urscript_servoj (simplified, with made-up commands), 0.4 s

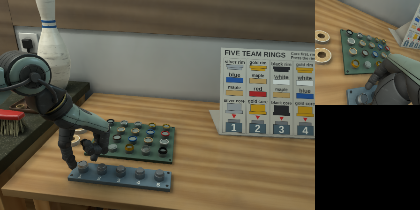R joints 43 -14 112 -4 -67 7, 358 -252 46, -8 9 -99, 64 -76 -11, 21, tips 20 29 149, 20 84 150, 8 52 89, -13 49 79. Torso joints 820. Camera -110 -392 414, 90 -7 -42, -6 -100 4
servoj([0.7549, -0.2528, 1.9550, -0.0662, -1.1751, 0.1258])
rq_move(209)
set_thumb([0.020, 0.029, 0.149])
set_index([0.020, 0.084, 0.150])
set_middle([0.008, 0.052, 0.089])
set_ring([-0.013, 0.049, 0.079])
set_torso([0.820])

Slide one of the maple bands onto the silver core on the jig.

servoj([0.6702, -0.1893, 1.9356, -0.1186, -1.1891, 0.2146])
rq_move(210)
set_thumb([0.020, 0.028, 0.149])
set_middle([0.008, 0.053, 0.089])
